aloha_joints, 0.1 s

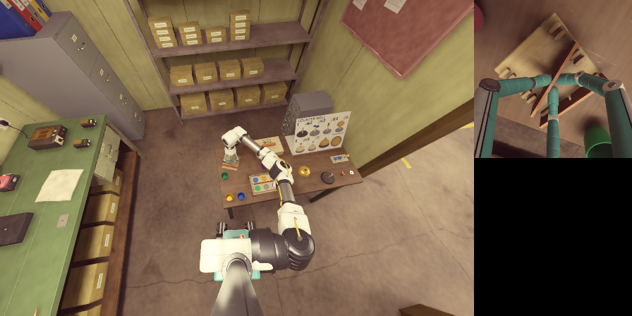R joints 65 11 -69 58 -120 89 38, 611 23 852, 0 0 -100, -100 -8 0, 7, tips 0 -9 200, 8 6 200, -10 6 199. Torso joints 433. Base. Camera 48 -7 1939, 47 -1 -88, -3 -100 0
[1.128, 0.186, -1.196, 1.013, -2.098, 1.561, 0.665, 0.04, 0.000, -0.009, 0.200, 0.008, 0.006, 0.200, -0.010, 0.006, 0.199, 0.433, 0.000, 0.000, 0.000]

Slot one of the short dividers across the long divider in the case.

[1.127, 0.184, -1.197, 1.009, -2.099, 1.559, 0.663, 0.03, 0.000, -0.010, 0.200, 0.009, 0.005, 0.199, -0.006, 0.004, 0.199, 0.433, 0.000, 0.000, 0.000]
